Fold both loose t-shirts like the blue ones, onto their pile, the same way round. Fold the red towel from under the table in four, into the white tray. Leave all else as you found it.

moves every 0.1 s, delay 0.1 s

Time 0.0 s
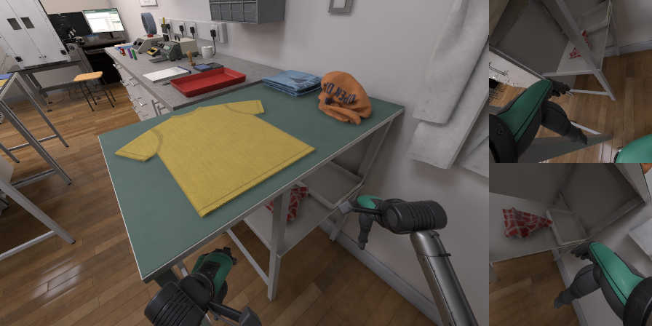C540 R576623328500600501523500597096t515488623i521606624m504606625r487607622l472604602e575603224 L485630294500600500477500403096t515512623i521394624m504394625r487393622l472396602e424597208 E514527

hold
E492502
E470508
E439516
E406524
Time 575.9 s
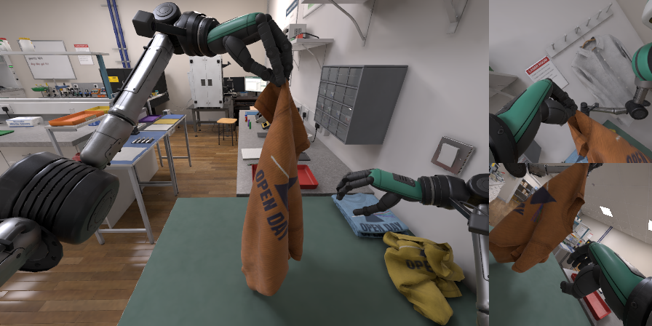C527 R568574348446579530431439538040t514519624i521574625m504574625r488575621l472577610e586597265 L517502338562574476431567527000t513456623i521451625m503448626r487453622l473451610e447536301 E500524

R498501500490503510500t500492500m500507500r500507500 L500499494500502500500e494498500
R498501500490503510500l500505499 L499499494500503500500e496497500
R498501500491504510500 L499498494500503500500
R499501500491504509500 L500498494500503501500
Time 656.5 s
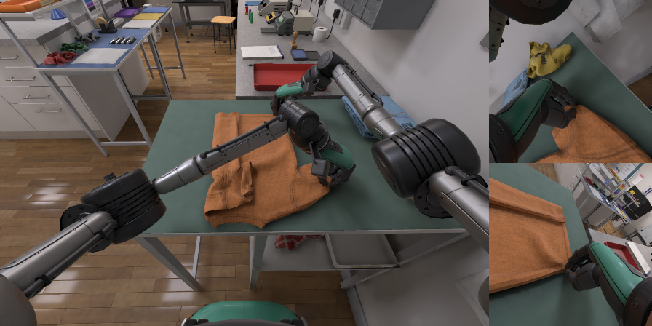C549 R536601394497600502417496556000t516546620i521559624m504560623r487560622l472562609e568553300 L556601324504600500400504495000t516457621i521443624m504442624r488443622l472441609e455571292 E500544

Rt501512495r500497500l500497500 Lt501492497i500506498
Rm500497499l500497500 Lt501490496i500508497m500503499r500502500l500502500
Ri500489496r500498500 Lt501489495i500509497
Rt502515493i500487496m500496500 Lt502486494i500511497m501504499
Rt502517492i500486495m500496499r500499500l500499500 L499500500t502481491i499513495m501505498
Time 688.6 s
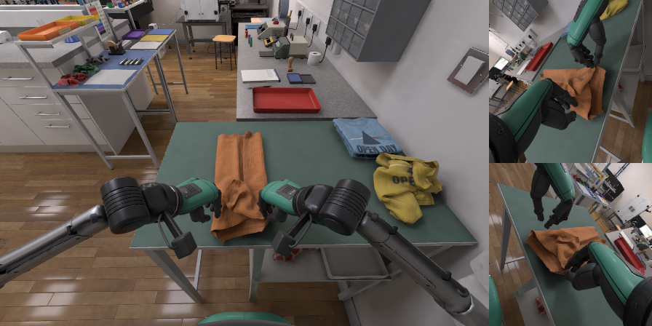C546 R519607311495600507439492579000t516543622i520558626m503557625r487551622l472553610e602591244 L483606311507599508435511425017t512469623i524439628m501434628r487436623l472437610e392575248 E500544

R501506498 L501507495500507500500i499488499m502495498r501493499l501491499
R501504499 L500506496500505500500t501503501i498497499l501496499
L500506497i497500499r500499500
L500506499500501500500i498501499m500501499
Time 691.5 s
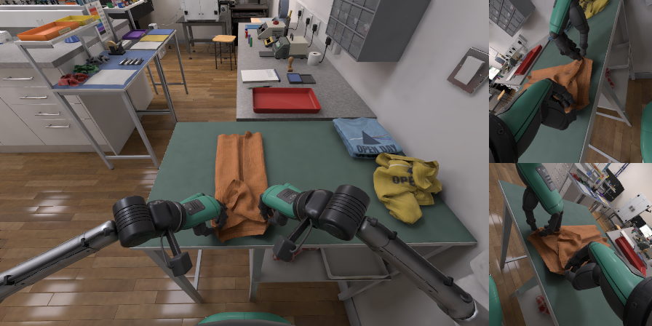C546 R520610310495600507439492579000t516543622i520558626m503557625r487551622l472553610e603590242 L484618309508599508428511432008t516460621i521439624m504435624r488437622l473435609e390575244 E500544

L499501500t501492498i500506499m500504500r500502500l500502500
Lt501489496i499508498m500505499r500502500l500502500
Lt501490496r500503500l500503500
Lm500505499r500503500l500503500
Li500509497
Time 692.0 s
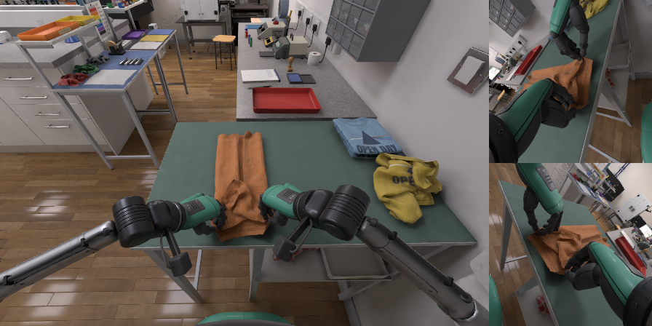C546 R520610310495600507439492579000t516543622i520558626m503557625r487551622l472553610e603590242 L484618309508599508428511432001t516457621i520441624m504440624r488442622l472440609e390575244 E500544

Lt501488495i500510497r500502500
Lt502482492i500513496m500505498l500501500
Lt502481491i499514495m500506498
Lt502480490i499515494r500501500l500502500
Lm501507498r500502500
Lt503479490i500516494
hold
Ll500501500
L500501499t502479489i499517494m500507497r500501500
hold
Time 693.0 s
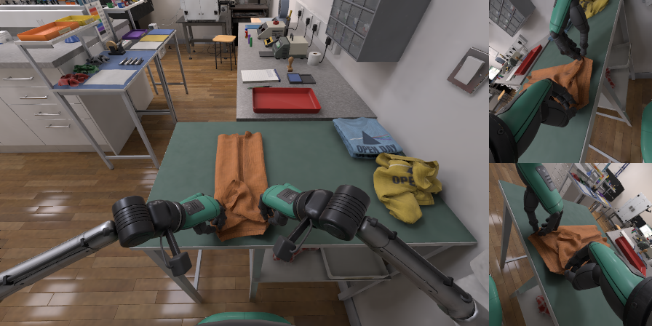C546 R520610310495600507439492579000t516543622i520558626m503557625r487551622l472553610e603590242 L483618309508599508428511432000t516456622i522441625m504442624r488446622l472444609e390575244 E500544

Lt502478489l501501500
Li498517493r500501500
Lm500507497
hold
Li500518493
hold
hold
hold
Lm501507497
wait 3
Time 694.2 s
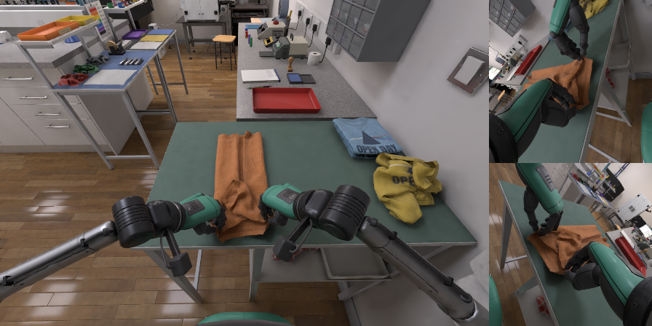C546 R520610310495600507439492579000t516543622i520558626m503557625r487551622l472553610e603590242 L483618309508599508428511432000t517456622i522441625m504443624r488447622l473445609e390575244 E500544

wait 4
R500498500500499501500 L499492502499498500500
R499496501501498501500 L499483505499496500500
R499495502 L499478507500496500500
R499494503501498501500 L499477508501496500500
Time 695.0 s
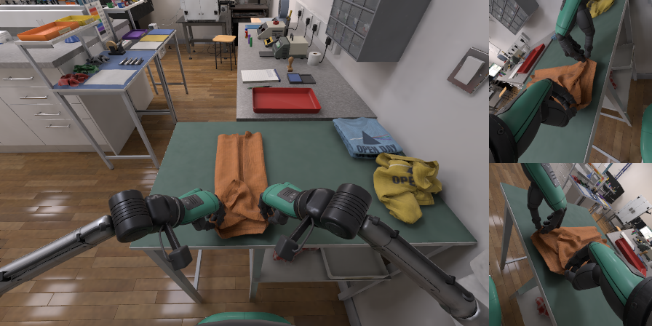C546 R519608311494600508438490578000t516543622i520558626m503557625r487551622l472553610e603590242 L483612310507599507431510428000t517456622i522441625m504443624r488447622l473445609e390575246 E500544

R499488508502498501500 L499476511501497499500l500501500
R500481513503499502500 L500475514502499498500
R500478516502500502500 L500474516502500498500
R500478518502500502500 L499475517502500498500
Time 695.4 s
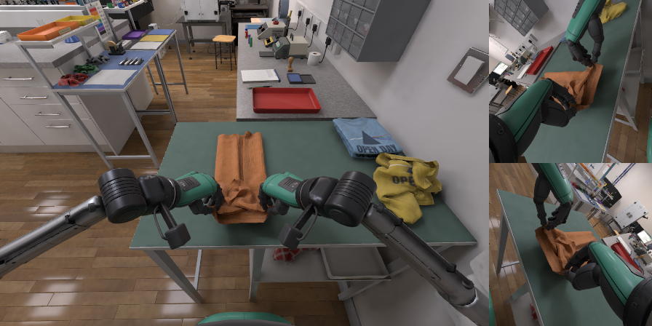C546 R519601316492599511437486576000t516543622i520558626m503557625r487551622l472553610e603590247 L483601316509599510433514427000t517456622i522441625m504443624r488447622l473446609e391574250 E500544

R500477523504500503500 L498476523503500497500
R500477527505500504500 L499477528504500496500
R500477530504500504500 L499477530505500496500
R500478532504501504500 L499478531505500496500
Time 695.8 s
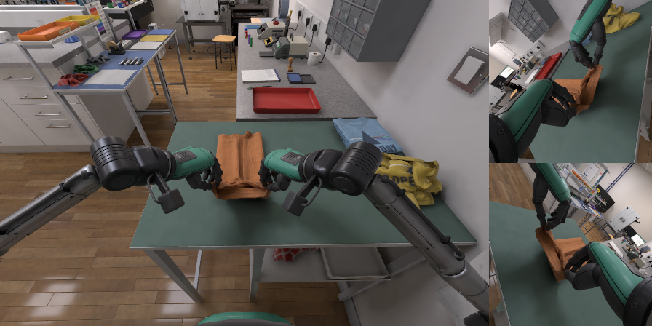C546 R519593326487598516438480575000t516543622i520558626m503557625r487551622l472553610e601589253 L483592326514598515434520428000t517456622i522441626m504444624r488447622l473446609e392573255 E500544

R500483535505501504500 L499483533505500496500
R500488537506500504500e489501516 L499488535505500495500
R500491539506500504500 L499491536505500495500
R500492539506500505500 L498492536505500495500
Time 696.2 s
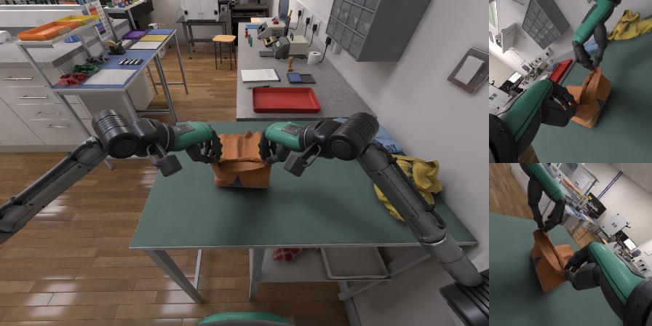C546 R519585341482596523439471574000t516543622i520558626m503557625r487551622l472553610e596588261 L482585341520596521435529430000t517456622i522441626m504444624r488447622l473446609e396574261 E500544

R500497538506500505500r500499500 L498497536506500495500t502478489
R501504536506500504500 L499504536506500495500
R500507535506500504500 L499507535505500496500m500506498
R500509535506500504500 L499508535505499496500
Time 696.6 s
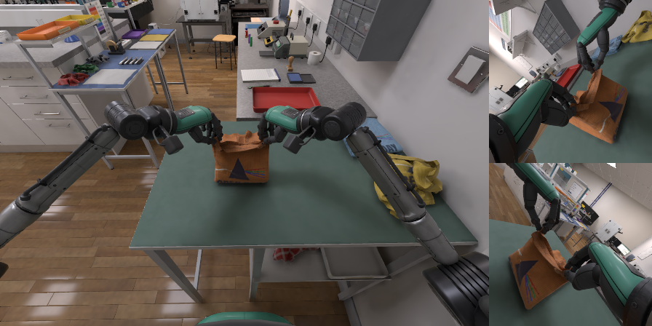C546 R518585360475592531442460571000t516544622i520558626m503558625r487550622l472553610e591587268 L482585359528592529438540433000t517455622i522440626m504444624r488447622l473446609e402576268 E500544

R500514534505500504500 L499513533505499496500
R500519531504501503500 L499518531504500496500t502478489i498519493m500506497r500501500
R500520530504501503500 L499520530504500496500
R500521529504500503500 L499520530504500497500
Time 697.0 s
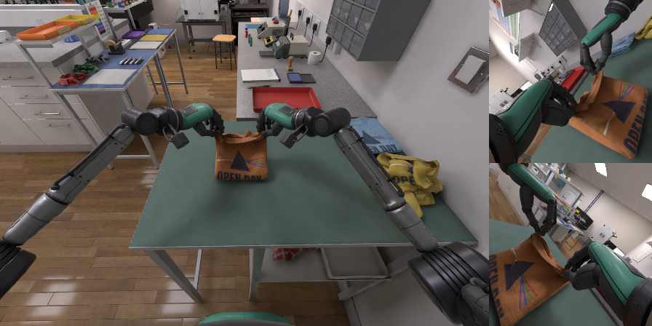C546 R518591373471589536444454569000t516544622i520558626m503558625r487550622l472553610e588587271 L481591372532588534440547435000t517454621i523440626m504445624r488448622l473446609e407578271 E500544

R500522524504500503500 L500521525503500498500i497520492r500501500l500501500
R500522520 L500521520503499498500m501505498
R500522518502500501500 L500521518t502479489i497521492
R500519516502500501500 L499519516502500499500
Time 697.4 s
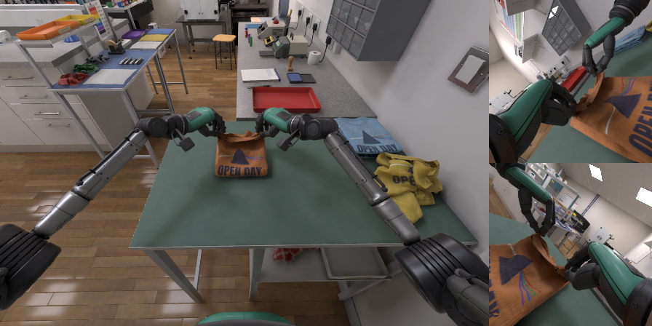C546 R518600384467586539445449566000t516544622i520558626m503558625r487550622l472553610e583587275 L481600383535586538442552437000t517453621i522439626m504446624r488449622l473447609e413580275 E500544

R500512509502501501500 L499511510
R500504503 L500504503m500505498
hold
hold
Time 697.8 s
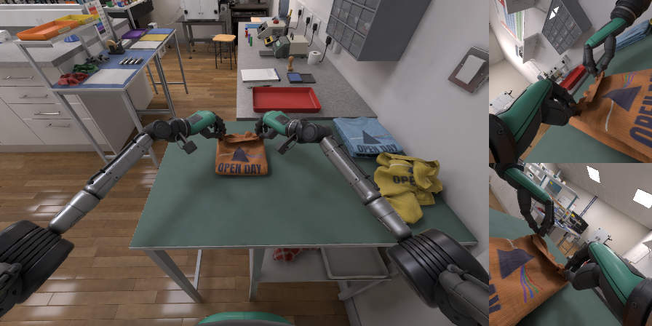C546 R518604388467585541447447566000t516544622i520558626m503558625r487550622l472553610e581586276 L481604387536585539442553438000t516454621i521440627m504446624r488449622l473447609e417581277 E500544

hold
Lt503478489
hold
Ll500501500
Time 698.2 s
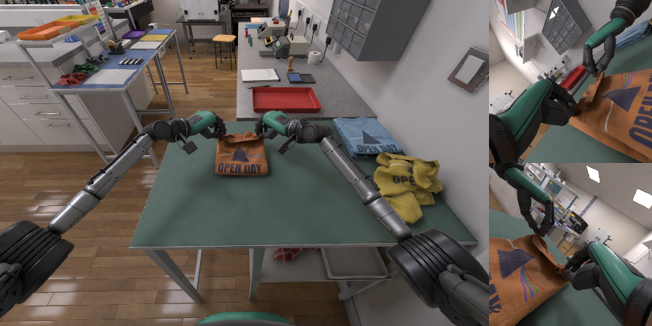C546 R518604388467585542447447566000t516544622i520558626m503558625r487550622l472553610e581586276 L481604387536585539442553438000t516454622i521439627m504446624r488449622l473447609e417581277 E500544

Li499522491m501506497r500501500
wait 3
R500503502504499503500 L499503503504500496500
R501507504507499506500 L498506505507500493500
R502509505508500507500 L498509505508500492500
